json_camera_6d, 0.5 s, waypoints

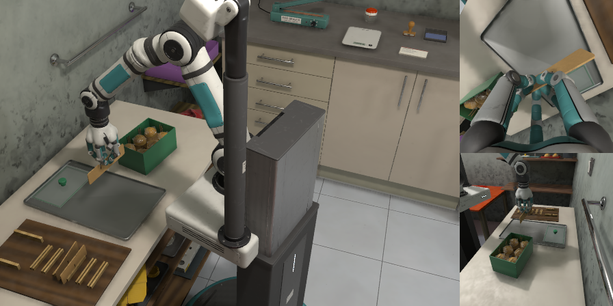R -423 21 1660, -1 79 61, -90 -28 35, 10, tips 0 -13 145, 13 -6 146, 8 11 146, -7 11 146, -12 -5 146. Base. Camera 1223, 0 -79 -62
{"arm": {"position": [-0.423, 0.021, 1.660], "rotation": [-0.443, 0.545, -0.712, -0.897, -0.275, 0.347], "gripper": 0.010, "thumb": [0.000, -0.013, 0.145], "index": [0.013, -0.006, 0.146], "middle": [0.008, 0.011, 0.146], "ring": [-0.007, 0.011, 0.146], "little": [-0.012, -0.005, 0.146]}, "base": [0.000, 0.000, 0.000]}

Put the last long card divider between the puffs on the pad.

{"arm": {"position": [-0.350, -0.092, 1.806], "rotation": [-0.492, 0.535, -0.686, -0.870, -0.304, 0.387], "gripper": 0.000, "thumb": [0.000, -0.013, 0.145], "index": [0.010, -0.003, 0.144], "middle": [0.006, 0.008, 0.144], "ring": [-0.005, 0.008, 0.144], "little": [-0.009, -0.003, 0.144]}, "base": [0.000, 0.000, 0.000]}
